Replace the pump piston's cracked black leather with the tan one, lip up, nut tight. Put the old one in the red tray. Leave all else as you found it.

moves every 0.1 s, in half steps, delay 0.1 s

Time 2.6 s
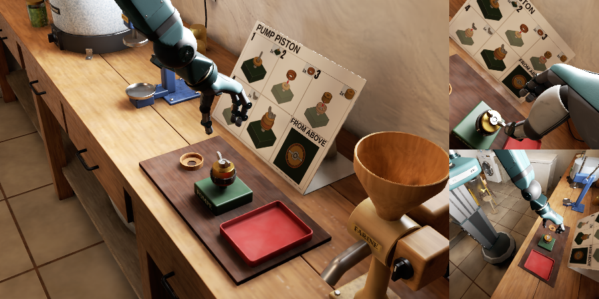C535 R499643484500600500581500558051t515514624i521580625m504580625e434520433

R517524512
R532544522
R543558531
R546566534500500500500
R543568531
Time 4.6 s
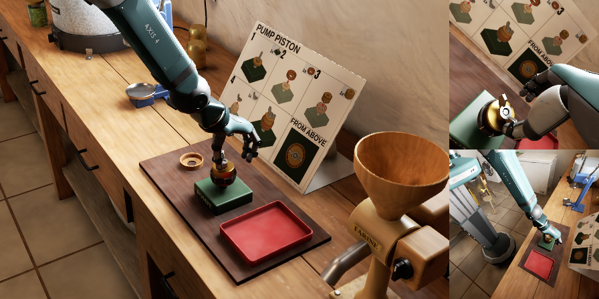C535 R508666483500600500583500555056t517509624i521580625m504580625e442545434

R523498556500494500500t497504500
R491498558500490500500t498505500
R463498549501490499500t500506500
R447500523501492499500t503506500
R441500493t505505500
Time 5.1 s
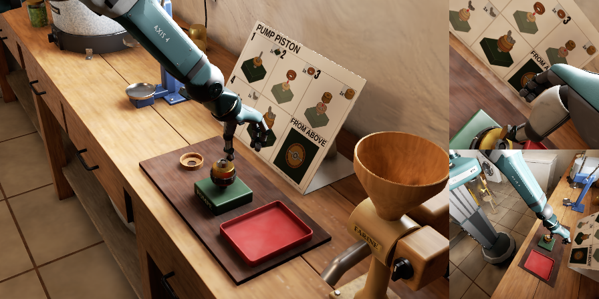C535 R508666495500600500580500560052t510513624i521580625m504580625e439547439

R454502463t506501501
R476502443499506501500t505498501
R509502439499510501500t503496501
R537500451500512500500t500495500
R554500479500508500500t498495500
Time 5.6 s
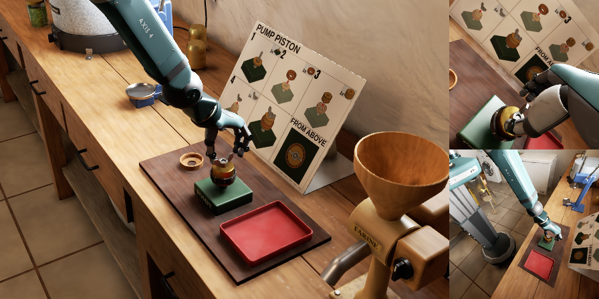C535 R502666485500600500582500558048t520517625i521580625m504580625e440541435

R558498509500504500500t496497500
R544498535500498500500t495500500
R521498554500494500500t495503500
R491498558500490500500
R462500547501490499500t500505499
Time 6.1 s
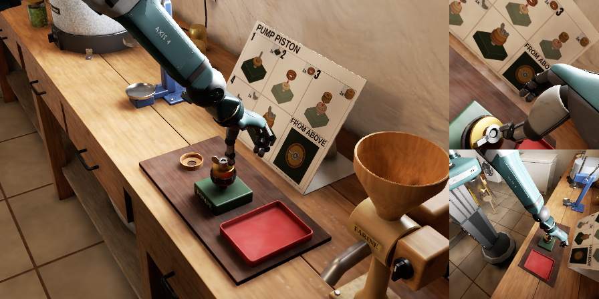C535 R512666491499600500582501557056t512509625i521580625m504580625e440549437

R446500521501492499500t503505500
R441500490t505504500
R456500462500502500500t505500500
R480502441500506500500t504497500
R511502439500510500500t502496500
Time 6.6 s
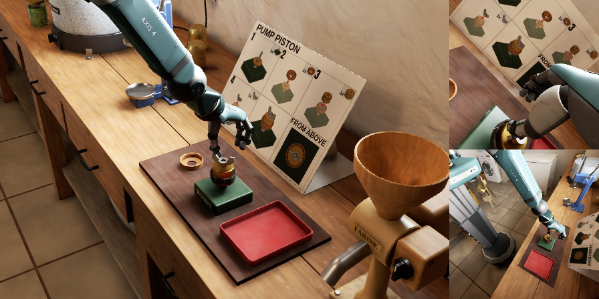C535 R500665490500600500580500560047t516518624i521580625m504580625e438541438

R538500453499510501500t500495500
R554500482499508501500t498495500
R558500511t496497500
R541500538500498500500t496500500
R517498556501494499500t496504500
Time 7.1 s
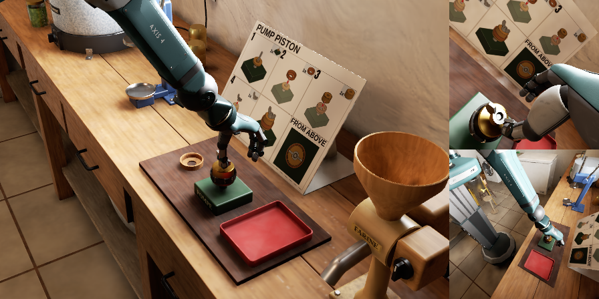C535 R511666485499600500583501555057t517508624i521580625m504580625e442547435

R487498556501492499500
R461498546501490499500t500506501
R446498518500492500500t503506501
R441500487500496500500t505505501
R457502461500502500500t505500500
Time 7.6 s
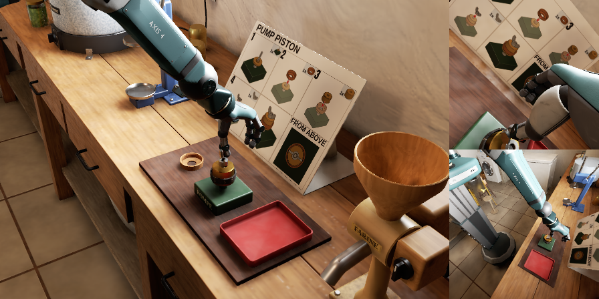C535 R504665495500600500579500561048t512517624i521580625m504580625e438544439

R483502442500506500500t504497500
R516500441500510500500t502495500
R541500453499510501500t500495500
R556500483499508501500t498495500
R558500514t496497500
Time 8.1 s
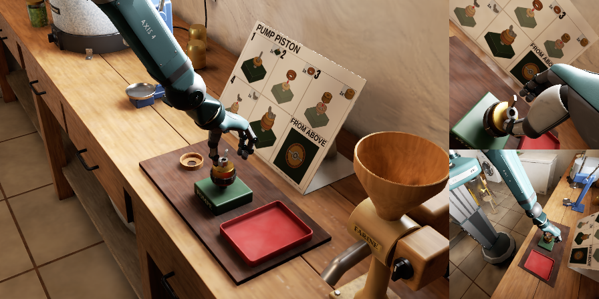C535 R505665483500600500583500556052t519513625i521580625m504580625e441542434

R540500539500498500500t495500500
R515498557501494499500t496503500
R484498556501490499500t498505500
R458498543501490499500t501506500
R446498516501492499500t503506500
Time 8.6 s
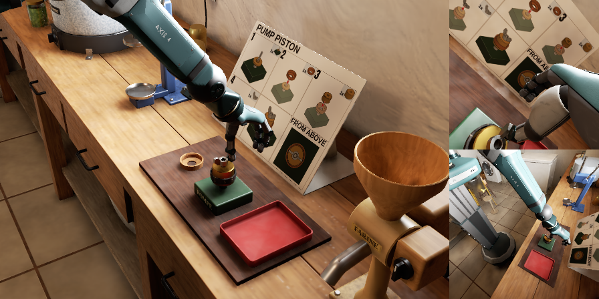C535 R509665494500600500581501559055t510510624i521580625m504580625e439548438

R442500486t506504500
R460502458499502501500t506500500
R489500442500508500500t502499500
R516500447500510500500t500498500
R532500461499508501500
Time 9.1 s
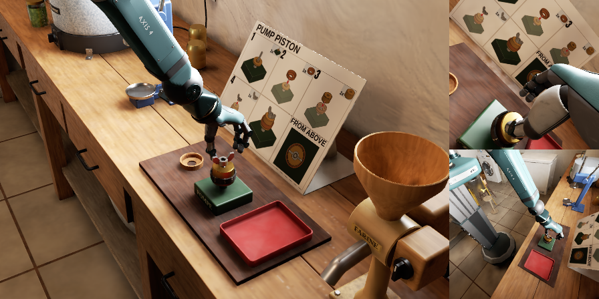C535 R501665486500600500581500559050t516515624i521580625m504580625e439540436

R537500481499506501500
R534500495500504500500
R511500503
R477502505500498500500
R459502506500494500500
